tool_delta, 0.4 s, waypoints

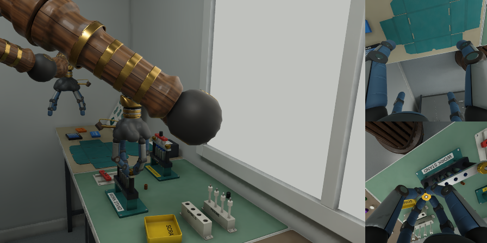R -159 362 918, 0 100 0, 73 0 68, 19, tips 0 -19 179, 18 -6 178, 5 19 178, -19 5 178. L -610 280 1529, 0 100 0, 88 0 -48, 195, tips 0 110 179, 110 0 179, 0 -110 179, -110 0 179. Camera 520, 1 20 98, 100 -4 0

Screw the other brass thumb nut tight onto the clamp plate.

R500501500499500593485t501513493i482516490m485482490r517486490 L500500500
